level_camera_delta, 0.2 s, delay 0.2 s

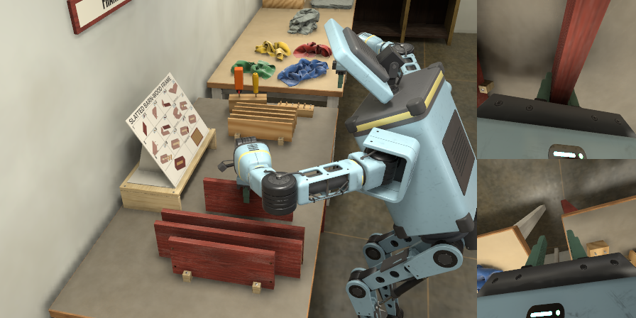R 472 988 2167, 1 100 1, -27 1 -96, 40. L -4 1031 1327, -1 100 1, 23 0 97, 19. Base. Camera 1117, -2 55 84, 100 3 0

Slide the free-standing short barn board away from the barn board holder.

R489503493504466498479 L553496579500500500482
